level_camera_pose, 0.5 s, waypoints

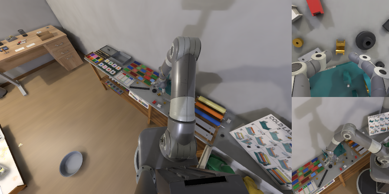R 148 829 607, 0 100 0, -47 0 88, 35, tips 0 -30 176, 30 125 157, 0 28 178, -30 125 157. Base. Camera 897, 0 84 54, 100 0 0
R537707402500600500453500588035t500500500i500500500m500500500r500500500 B500500500

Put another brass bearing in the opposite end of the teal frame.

R537719402500600500453500588035m500499500r500499501
